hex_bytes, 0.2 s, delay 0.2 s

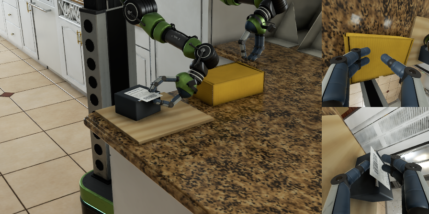R -33 635 1563, -90 15 -41, -27 -93 26, 22, tips 0 -19 146, 12 20 147, -12 20 147. L 314 576 1794, -26 92 -28, -79 -37 -49, 22, tips 0 20 145, 12 -19 147, -12 -19 147. Base. Camera 1651, -1 40 92, 100 2 0

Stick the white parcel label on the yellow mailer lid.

80A807805800800800F4580082F8008007DA8008007DA800800800800800800800D30800800800800800800800800800800800800
